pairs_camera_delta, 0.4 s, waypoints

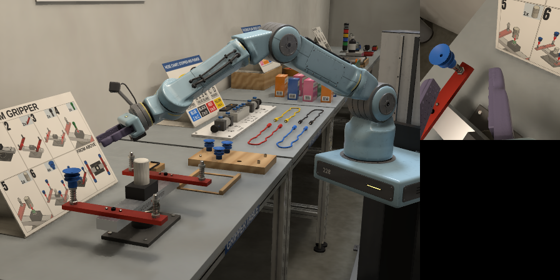R -252 -5 1291, -84 49 -24, -35 -14 93, 54. Base. Camera 511, 1 -97 -25

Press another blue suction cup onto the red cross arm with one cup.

position x=+55 y=-21 z=+143 rotation rx=-1.7 ry=+19.9 rz=-11.1 grip=-1 | base forward=+0 left=+0 turn_left=+0.0
